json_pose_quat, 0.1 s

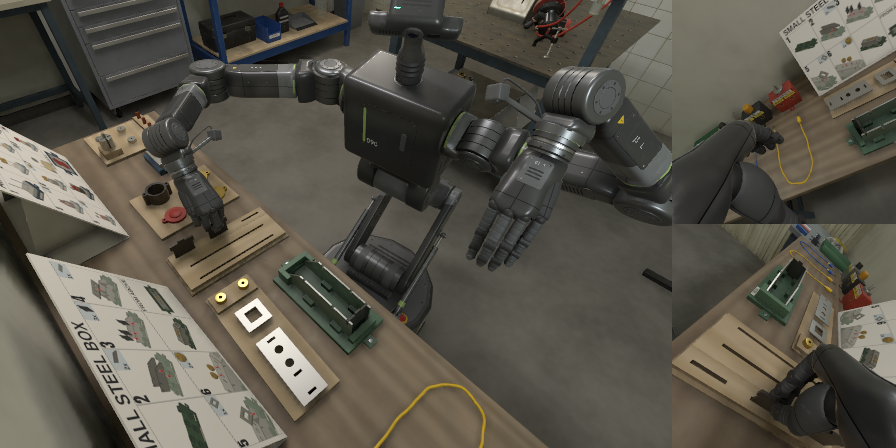R 509 -210 910, 0 0 -100, 19 98 0, 0, tips 15 38 125, 24 51 126, 6 53 124, -10 40 63, -21 39 57. L 372 340 1158, 0 0 -100, -100 0 0, 96, tips 15 12 123, 21 -106 124, 4 -106 125, -13 -107 122, -28 -104 102. Base. Camera 837 361 1598, -55 -37 -75, -60 80 4
{"right": {"position": [0.509, -0.210, 0.910], "rotation": [0.002, -0.095, -0.995, -0.002], "gripper": 0.000, "thumb": [0.015, 0.038, 0.125], "index": [0.024, 0.051, 0.126], "middle": [0.006, 0.053, 0.124], "ring": [-0.010, 0.040, 0.063], "little": [-0.021, 0.039, 0.057]}, "left": {"position": [0.372, 0.340, 1.158], "rotation": [0.001, 0.707, -0.707, 0.000], "gripper": 0.096, "thumb": [0.015, 0.012, 0.123], "index": [0.021, -0.106, 0.124], "middle": [0.004, -0.106, 0.125], "ring": [-0.013, -0.107, 0.122], "little": [-0.028, -0.104, 0.102]}, "base": [0.000, 0.000, 0.000]}

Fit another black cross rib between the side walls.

{"right": {"position": [0.509, -0.210, 0.912], "thumb": [0.016, 0.050, 0.121], "index": [0.023, 0.047, 0.124], "middle": [0.005, 0.050, 0.123], "ring": [-0.010, 0.040, 0.061], "little": [-0.020, 0.039, 0.056]}}
